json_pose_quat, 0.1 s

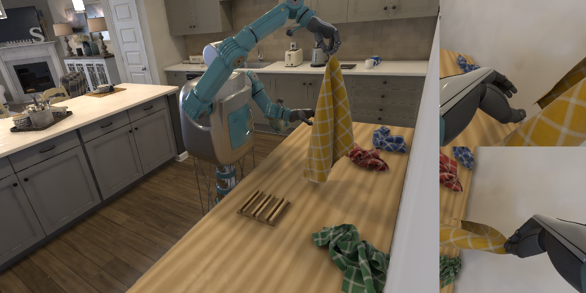R 576 -68 1448, 37 -53 -76, 78 62 -5, 0, tips 14 44 124, 22 48 125, 5 48 125. L 524 14 1146, 86 -47 -20, -48 -88 -1, 41, tips 15 -19 124, 21 -75 125, 4 -75 125. Base. Camera 866 -1141 1616, -56 71 -43, 81 57 -11
{"right": {"position": [0.576, -0.068, 1.448], "rotation": [0.300, 0.399, 0.850, -0.171], "gripper": 0.000, "thumb": [0.014, 0.044, 0.124], "index": [0.022, 0.048, 0.125], "middle": [0.005, 0.048, 0.125]}, "left": {"position": [0.524, 0.014, 1.146], "rotation": [0.153, 0.751, -0.195, 0.612], "gripper": 0.041, "thumb": [0.015, -0.019, 0.124], "index": [0.021, -0.075, 0.125], "middle": [0.004, -0.075, 0.125]}, "base": [0.000, 0.000, 0.000]}

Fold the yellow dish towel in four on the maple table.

{"right": {"thumb": [0.017, 0.062, 0.117], "index": [0.020, 0.037, 0.120], "middle": [0.005, 0.042, 0.122]}, "left": {"position": [0.536, 0.011, 1.151], "gripper": 0.036, "thumb": [0.015, -0.021, 0.124], "index": [0.021, -0.072, 0.125], "middle": [0.004, -0.073, 0.125]}}
